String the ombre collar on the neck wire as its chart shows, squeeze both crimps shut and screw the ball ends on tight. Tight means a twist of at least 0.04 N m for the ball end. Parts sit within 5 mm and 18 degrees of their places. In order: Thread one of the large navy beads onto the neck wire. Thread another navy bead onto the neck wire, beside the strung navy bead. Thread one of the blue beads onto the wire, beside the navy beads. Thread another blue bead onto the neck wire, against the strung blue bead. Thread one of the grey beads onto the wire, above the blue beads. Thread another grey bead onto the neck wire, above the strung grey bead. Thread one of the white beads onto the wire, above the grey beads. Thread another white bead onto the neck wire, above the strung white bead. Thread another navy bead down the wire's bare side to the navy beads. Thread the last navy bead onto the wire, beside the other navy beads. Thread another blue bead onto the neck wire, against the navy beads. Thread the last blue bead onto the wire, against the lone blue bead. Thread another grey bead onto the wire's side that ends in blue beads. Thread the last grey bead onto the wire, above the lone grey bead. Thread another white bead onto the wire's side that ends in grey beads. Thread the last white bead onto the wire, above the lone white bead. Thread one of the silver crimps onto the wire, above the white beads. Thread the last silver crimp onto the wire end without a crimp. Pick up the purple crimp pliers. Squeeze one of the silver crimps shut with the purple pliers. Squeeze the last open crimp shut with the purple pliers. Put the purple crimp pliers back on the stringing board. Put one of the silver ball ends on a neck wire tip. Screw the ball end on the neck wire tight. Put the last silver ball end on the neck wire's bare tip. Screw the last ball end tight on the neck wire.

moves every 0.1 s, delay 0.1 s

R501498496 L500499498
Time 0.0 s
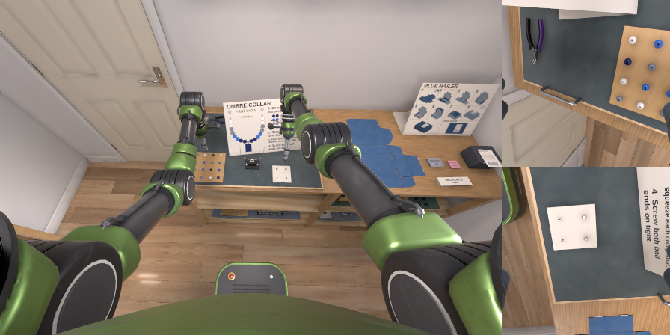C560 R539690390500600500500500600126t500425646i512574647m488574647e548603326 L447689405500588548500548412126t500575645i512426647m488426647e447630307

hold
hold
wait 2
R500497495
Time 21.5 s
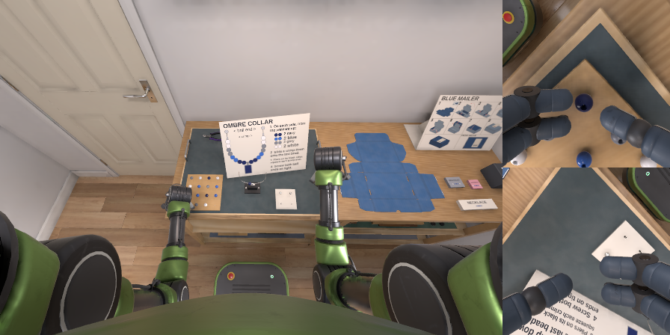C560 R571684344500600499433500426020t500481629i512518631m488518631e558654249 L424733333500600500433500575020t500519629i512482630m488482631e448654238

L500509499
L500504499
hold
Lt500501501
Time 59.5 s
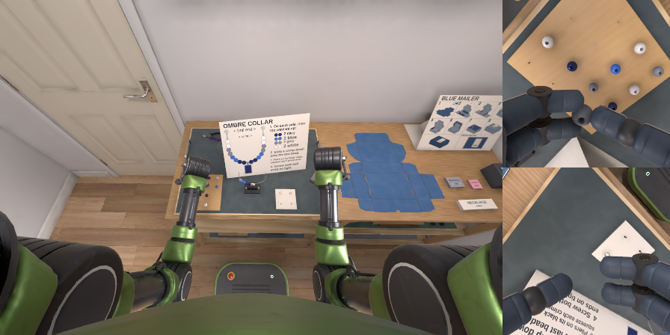C560 R571684344500600499433500426020t500481629i512518631m488518631e558654249 L446704349499600500434499575005t500512628i512490631m488489630e448654249

L555472508500500499500
L556476508
L557479508
L557483508
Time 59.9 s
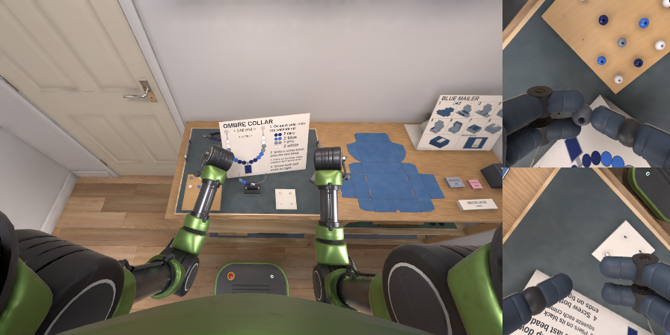C560 R571684344500600499433500426020t500481629i512518631m488518631e558654249 L466694352499600500433499575005t500512628i512490631m488489630e451653257

L555487508
L547493506
L537497505
L522499502t500497499i500505497m500503499
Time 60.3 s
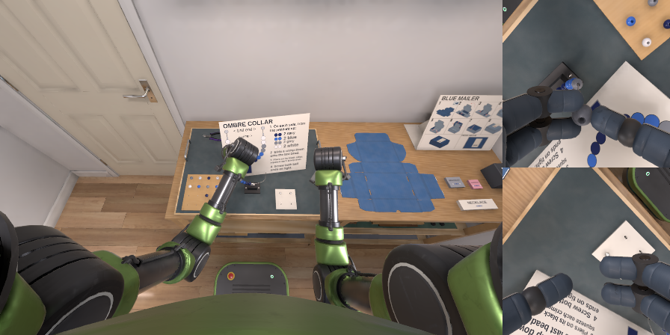C560 R571684344500600499433500426020t500481629i512518631m488518631e557654249 L485690356499600500433499575005t500512628i512490631m488489630e458651266

hold
hold
hold
hold
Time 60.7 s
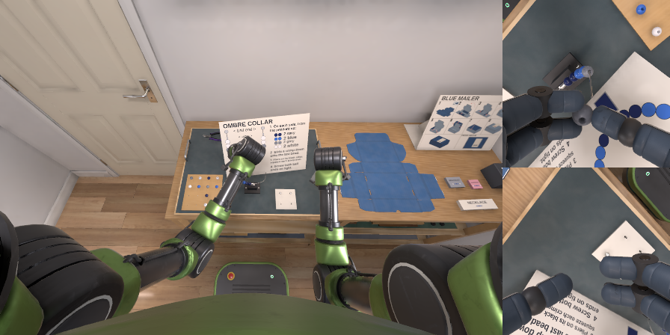C560 R571684344500600499433500426020t500481629i512518631m488518631e557654249 L489690356500600500433500575005t500512628i512490630m488490630e460650268

hold
hold
L499500499
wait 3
L496503500
L493508501
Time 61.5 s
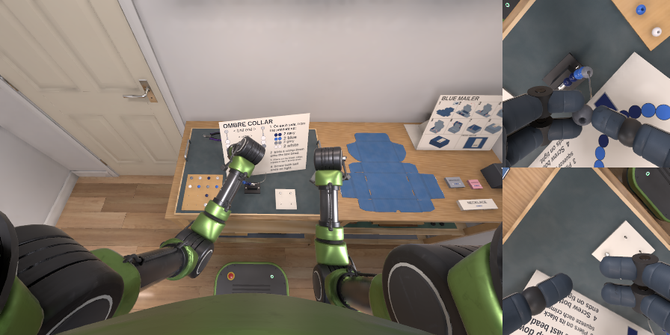C560 R571684344500600499433500426020t500481629i512518631m488518631e558654249 L488691356500600500433500575005t500512628i512490630m488490630e460650268

L493510501
L496510500
L499508499
L500508499t500497499i500503498m500502499
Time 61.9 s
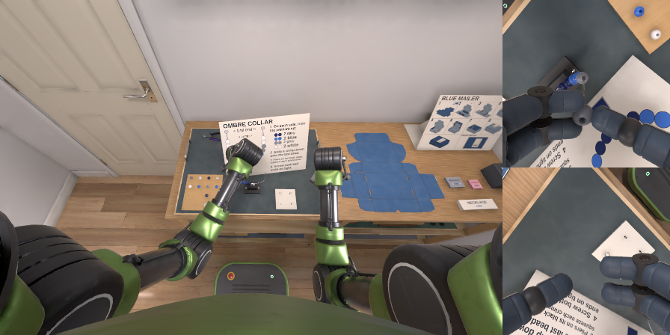C560 R571684344500600499433500426020t500481629i512518631m488518631e558654249 L487694357500600500433500575005t500512628i512490630m488490630e459651267

L500506500t500499500i500501500m500501500
L499504499t500501500i500499500m500499500
L499502499t500502500i500498500m500498500
Lt500503500i500497500m500496500
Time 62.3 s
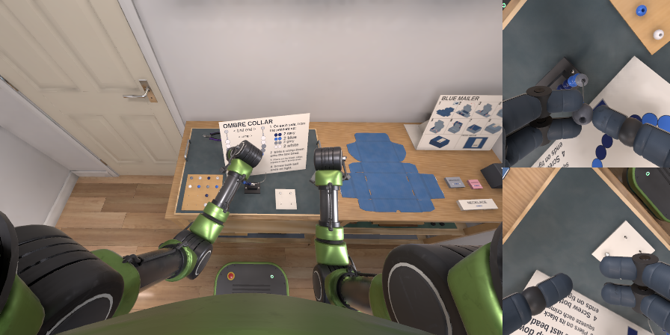C560 R571684344500600499433500426020t500481629i512518631m488518631e557654249 L487696357500600500433500575007t500513629i512489631m488489630e459651267

Lt500504500i500496500m500495500
Lt500505500i500494500m500494500
hold
hold
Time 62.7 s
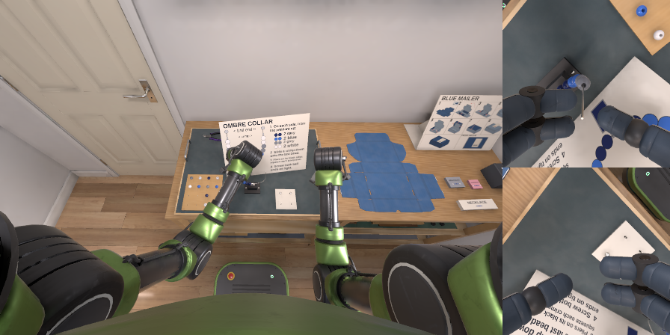C560 R571684344500600499433500426020t500481629i512518631m488518631e558654249 L487697357500600500433500575017t500518629i512484631m488484630e459651267

L500495499
L499489499t500500501
L497482498
L492478495
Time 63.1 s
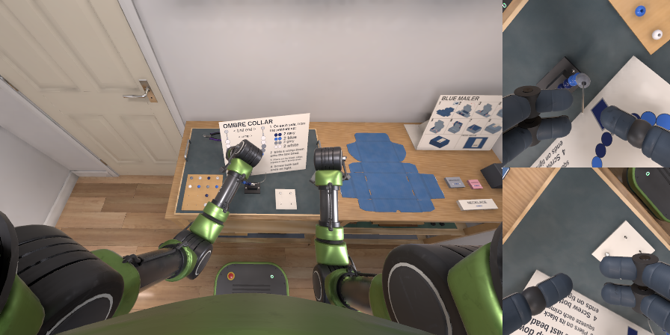C560 R571684344500600499433500426020t500481629i512518631m488518631e558654249 L487694357500600500433500575020t500519629i512482631m488482630e459651267

L483483490
L472492484
L463504478
L457513475
